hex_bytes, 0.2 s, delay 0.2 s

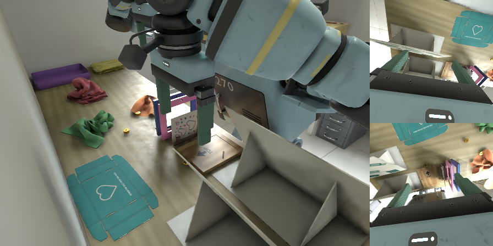R -104 189 726, 1 100 0, -56 1 83, 110. L -11 220 355, 0 100 0, -56 0 83, 110. Base. Camera 1434, -2 54 84, 100 4 0

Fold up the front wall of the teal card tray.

9906C997F89A751816000800800800800800800000800800800
